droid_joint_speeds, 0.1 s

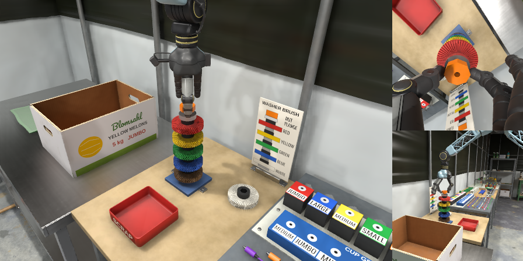R joints -14 48 9 80 -9 53 -35, 806 262 298, 0 -1 -100, 49 87 -1, 41, tips 0 -34 176, 30 94 176, 0 30 177, -30 95 176. Torso joints 632. Camera 441 -408 664, 43 74 -51, 86 -51 0

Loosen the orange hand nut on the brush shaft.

[0.26, 0.06, 0.44, -0.01, -0.39, 0.04, -1.57, 0.83, 0.000, 0.000, 0.000, 0.000, 0.000, 0.000, 0.000, 0.000, 0.000, 0.000, 0.000, 0.000, 0.000]
